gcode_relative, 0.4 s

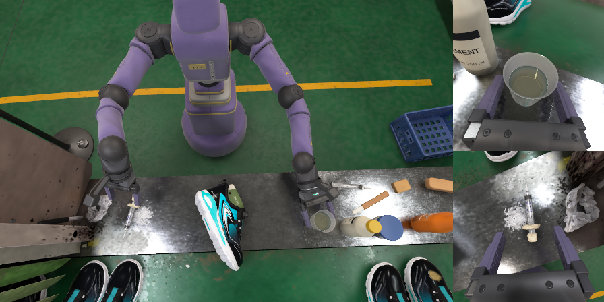R 594 -226 93, 55 -13 -83, -24 -97 0, 68. L 668 344 32, 89 27 -36, 29 -96 1, 68. Camera 692 66 776, -32 0 -95, 4 100 -1

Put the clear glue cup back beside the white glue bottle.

T1 G91 G1 X-0.1 Y0.4 Z0.1
T2 G91 G1 X-49.1 Y-15.0 Z20.5 A0.1 B0.2 C-0.2 S68.0
